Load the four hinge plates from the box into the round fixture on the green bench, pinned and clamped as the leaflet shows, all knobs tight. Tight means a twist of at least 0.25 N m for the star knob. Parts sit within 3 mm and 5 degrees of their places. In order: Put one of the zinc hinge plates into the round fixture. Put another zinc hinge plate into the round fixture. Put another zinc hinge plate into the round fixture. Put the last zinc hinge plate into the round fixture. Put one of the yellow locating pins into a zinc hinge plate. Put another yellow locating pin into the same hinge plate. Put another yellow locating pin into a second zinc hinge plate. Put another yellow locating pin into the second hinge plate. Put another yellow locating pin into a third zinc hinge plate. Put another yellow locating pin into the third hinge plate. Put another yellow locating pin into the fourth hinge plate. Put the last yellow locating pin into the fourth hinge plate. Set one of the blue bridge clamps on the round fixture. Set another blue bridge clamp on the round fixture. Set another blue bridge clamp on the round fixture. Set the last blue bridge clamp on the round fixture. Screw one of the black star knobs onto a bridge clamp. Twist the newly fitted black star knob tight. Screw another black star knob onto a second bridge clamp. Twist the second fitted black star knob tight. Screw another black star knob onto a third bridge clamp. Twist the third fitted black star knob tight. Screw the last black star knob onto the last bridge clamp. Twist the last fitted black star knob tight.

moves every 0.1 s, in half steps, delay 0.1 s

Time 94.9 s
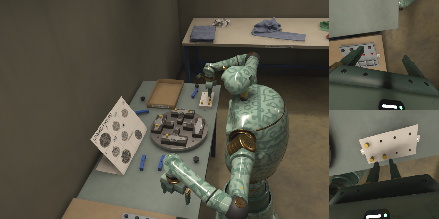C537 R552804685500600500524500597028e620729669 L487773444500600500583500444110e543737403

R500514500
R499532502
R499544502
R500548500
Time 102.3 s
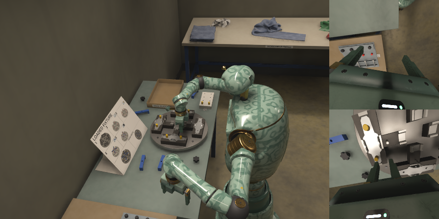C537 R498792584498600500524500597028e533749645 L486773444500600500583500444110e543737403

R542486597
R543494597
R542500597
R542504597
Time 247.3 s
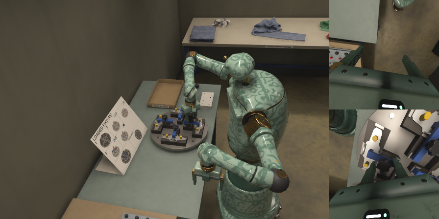C537 R513795606499600501413499452049e523720674 L524773457500600500594500467110e589737432

R502500501500390500500
R500498500500388500500
R500498500501394498500
R500498500500404500500
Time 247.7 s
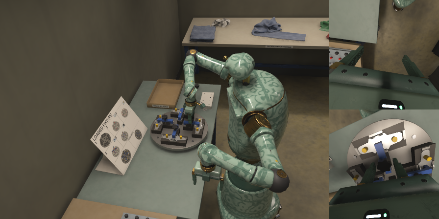C537 R514795606499600500477500403049e524716673 L524773457500600500594500467110e589737432

R502500501500430500500
R501500502500466500500
hold
hold
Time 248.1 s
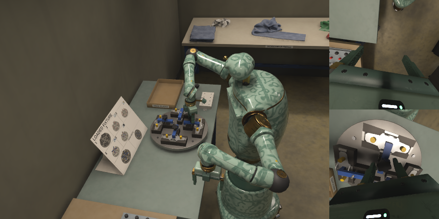C537 R514795606499600500528500404049e524714672 L524773457500600500594500467110e589737432

R500498500500502500460
R501498498500500500460
R500500500502500501460
R500500500500500500490
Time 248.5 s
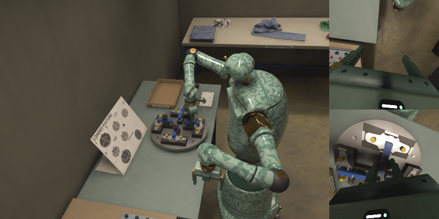C537 R514795606499600500528500404035e524714672 L524773457500600500594500467110e589737432

R500500500500520500490
R500500500502556501490
R500500500500586500500
R500500500500602500500
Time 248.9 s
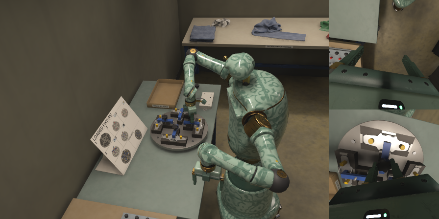C537 R514795606499600500509500400035e524715673 L524773457500600500594500467110e589737432

R500500500500608500500
R500500500500610500500e499514504
R500500500500610500500
R500500500500610500500
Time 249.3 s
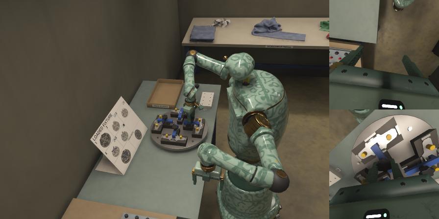C537 R514795606499600500436499423035e523719674 L524773457500600500594500467110e589737432

R500500500500612500500
R500500500500612500500
R500500500500610500500
R500500500500610500500
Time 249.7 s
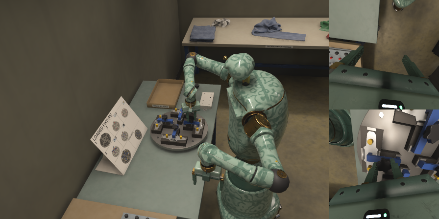C537 R514795606499600500400499496035e523723675 L524773457500600500594500467110e589737432

R500500500500612500500
R500500500500610500500
R500500500500610500500
R500500500500612500500e501518504
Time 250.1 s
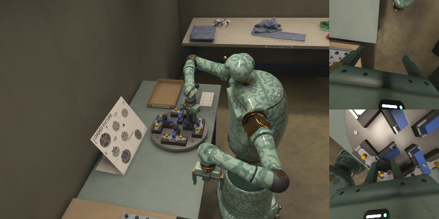C537 R514795606499600500429499571035e523729677 L524773457500600500594500467110e589737432

R500498500500612500500
R500498500500610500500
R500498500500610500500
R500498500500612500500
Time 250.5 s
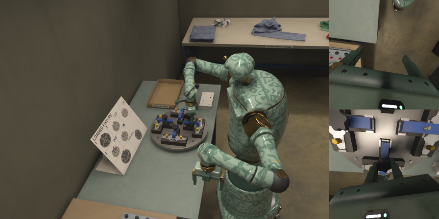C537 R514795606499600500505500600035e523733677 L524773457500600500594500467110e589737432

R500498500500612500500
R500498500500610500500
R500498500499610502500
R500498500499610502500
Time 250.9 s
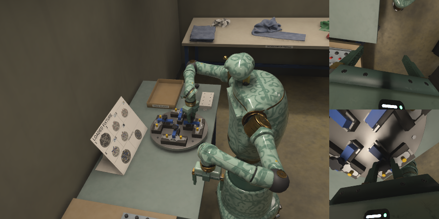C537 R514795606499600500577501564035e524739677 L524773457500600500594500467110e589737432

R500498500500606500500
R500498500500598500500
R500498500500572500500
R500498500500534500500
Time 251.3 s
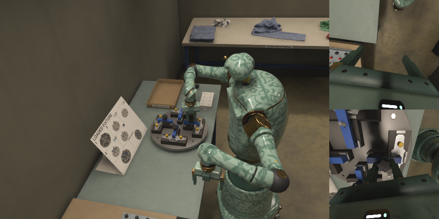C537 R514795606499600500600501491035e524746677 L524773457500600500594500467110e589737432

hold
hold
R500498500502498501514
hold
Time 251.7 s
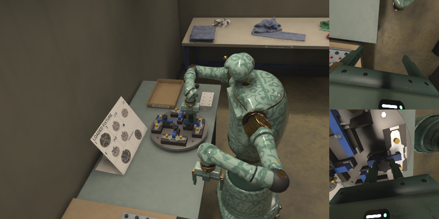C537 R514795606499600500597501476035e524747677 L524773457500600500594500467110e589737432

R502500501500500500500
hold
R502500501500494500500
R502498501500464500500
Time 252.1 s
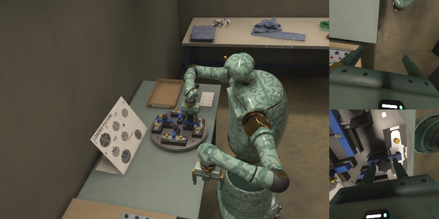C537 R513795606499600500597501476049e524747677 L524773457500600500594500467110e589737432

R500498500500428500500
R500498500500404500500e497464503
R502500501500394500500
R502500501500392500500
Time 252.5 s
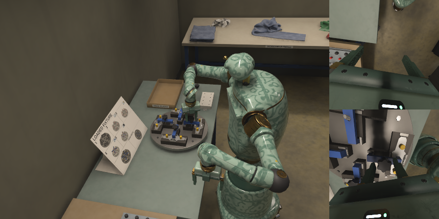C537 R513795606499600501597501522049e524742677 L524773457500600500594500467110e589737432

R500498500500390500500
R500498500500390500500
R500498500500390500500
R500498500500388500500
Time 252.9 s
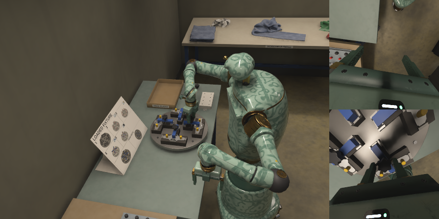C537 R513795606499600501550500587049e523736677 L523773457500600500594500467110e589737432

R502498501500388500500
R502500501501390498500
R500500500501390498500
R500498500500390500500
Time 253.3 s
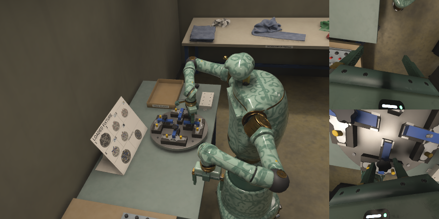C537 R514795606499600500470499595049e523731677 L524773457500600500594500467110e589737432

R500498500500390500500
R502498501500388500500
R502498501500388500500
R500500500500390500500
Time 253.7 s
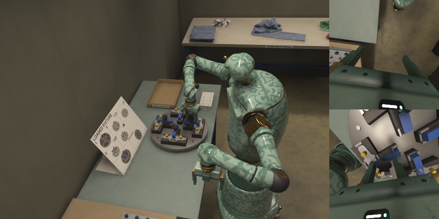C537 R514795606499600500409498541049e523726676 L524773457500600500594500467110e589737432

R500500500501390498500
R500498500501390498500e501472496
R502498501500388500500
R502498501500388500500
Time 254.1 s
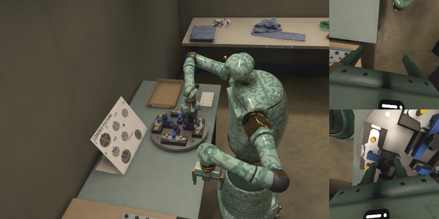C537 R513795606499600500408499461049e523721674 L523773457500600500594500467110e589737432

R502498501500390500500
R499500502500390500500
R499500502501390498500
R500498500501398498500
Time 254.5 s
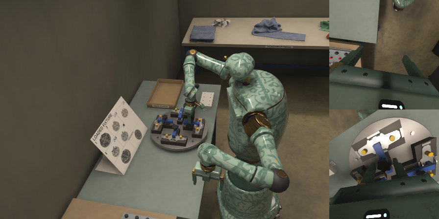C537 R514795606498600500467500406049e524717673 L523773457500600500594500467110e589737432

R500498500500412500500
R500498500500448500500
hold
R502500501500498500500
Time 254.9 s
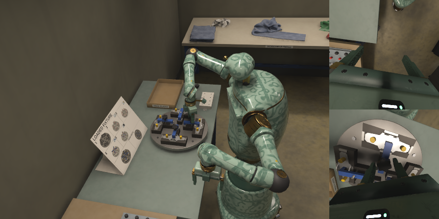C537 R513795606499600500527500404049e524714672 L524773457500600500594500467110e589737432

R502500501500500500460
R502500501500500500460
R500500500500502500460
R500500500500502500490
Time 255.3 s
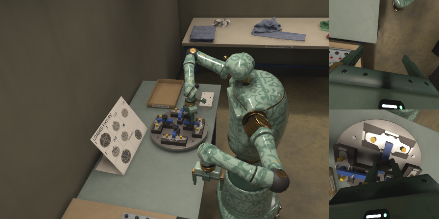C537 R514795606499600500528501404035e524714672 L524773457500600500594500467110e589737432

R500500500500506500490
R500500500500536500490
R500500500500572500500
R500500500500596500500
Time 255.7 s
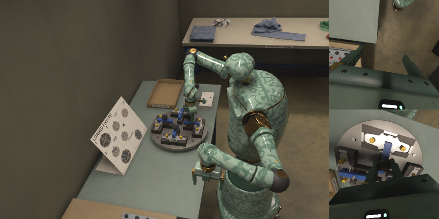C537 R514795606499600500517500401035e524714672 L524773457500600500594500467110e589737432

R500500500500606500500e500514508
R500500500500608500500
R500500500500610500500
R500500500500610500500
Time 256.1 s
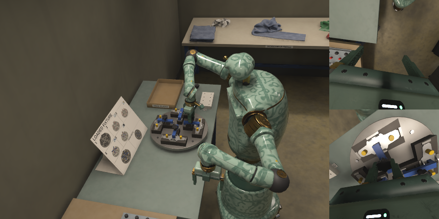C537 R514795606499600500444500417035e523718674 L524773457500600500594500467110e589737432

R500500500500612500500
R500500500500612500500
R500500500500612500500
R500500500500610500500
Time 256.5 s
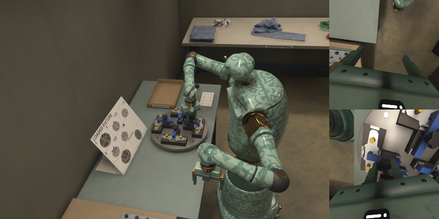C537 R514795606499600500401499485035e523723675 L524773457500600500594500467110e589737432

R500500500500610500500e499516502
R500500500500612500500
R500500500500612500500
R500500500500610500500
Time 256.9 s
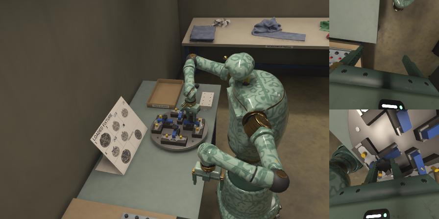C537 R514795606499600500423499563035e523727676 L524773457500600500594500467110e589737432

R500500500502610501500
R500500500502610501500
R500500500500610500500
R500500500500610500500
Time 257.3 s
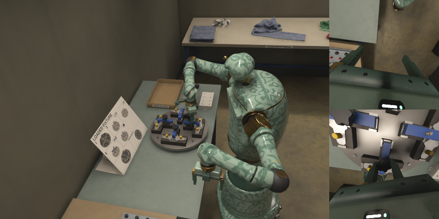C537 R514795606499600500494500600035e523733677 L524773457500600500594500467110e589737432

R500500500500612500500
R500500500502612501500
R500500500502610501500
R500500500500610500500
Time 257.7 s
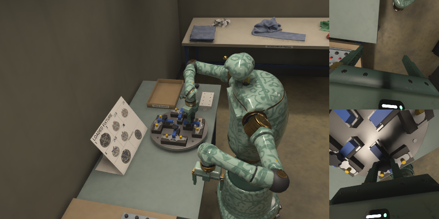C537 R514795606499600500570501571035e524739677 L524773457500600500594500467110e589737432

R500500500500610500500e501520496
R500500500500602500500
R500500500500588500500
R500500500500552500500
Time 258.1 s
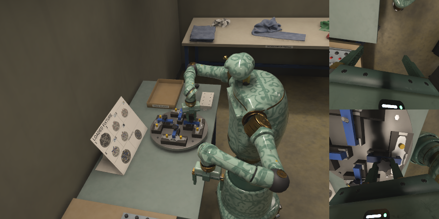C537 R514795606499600500600501499035e524744677 L524773457500600500594500467110e589737432

R500500500500518500500
hold
hold
R500500500500500500515
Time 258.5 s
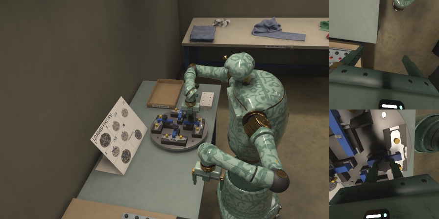C537 R514795606499600500597501476035e524746677 L524773457500600500594500467110e589737432

R500500500500500500514
hold
hold
R502498501500492500500
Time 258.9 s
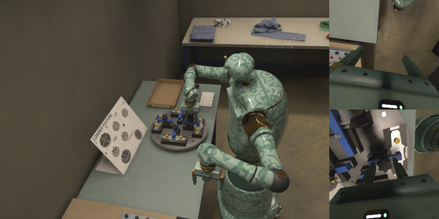C537 R513795606499600500597501476049e524746677 L523773457500600500594500467110e589737432

R502498501500462500500
R502500501500428500500
R500500500500406500500
R500498500500396500500
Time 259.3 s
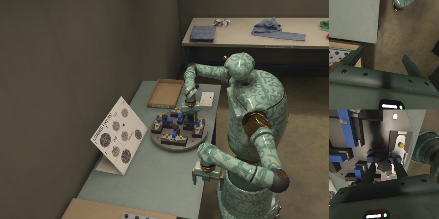C537 R514795606499600500599501512049e524744677 L523773457500600500594500467110e589737432

R500498500500390500500
R502498501500388500500
R502498501500390500500
R500498500500390500500
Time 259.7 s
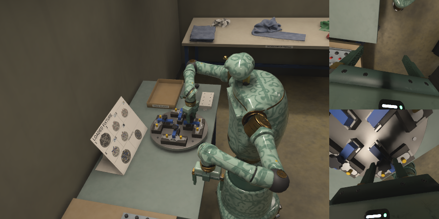C537 R514795606499600500559500581049e524738677 L524773457500600500594500467110e589737432

R500500500500388500500
R500500500500388500500
R502498501500390500500
R502498501500390500500e499468496
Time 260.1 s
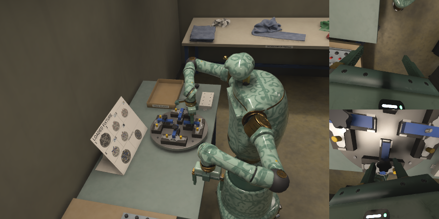C537 R513795606499600500480499598049e523733677 L523773457500600500594500467110e589737432

R502498501500390500500
R500498500500390500500
R500498500500388500500
R500500500500388500500
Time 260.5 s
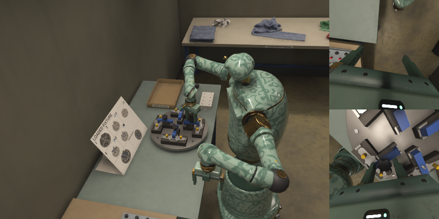C537 R514795606498600500414499551049e523726676 L523773457500600500594500467110e589737432

R500500500500390500500
R502498501501390498500
R502498501501390498500
R500498500500390500500
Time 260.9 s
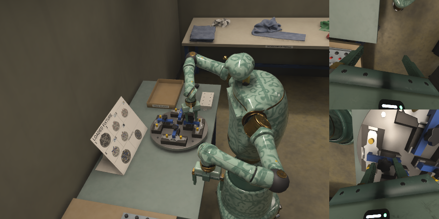C537 R514795606499600500404499471049e523722675 L523773457500600500594500467110e589737432

R499500502500390500500
R501500502500388500500
R500498500500388500500
R500498500501392498500
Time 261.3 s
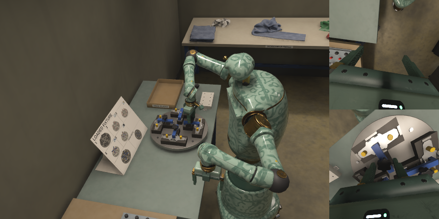C537 R514795606498600500457499410049e523718674 L523773457500600500594500467110e589737432

R500498500501400498500e501478490
R502500501500412500500
R500500500500448500500
R502500501500482500500
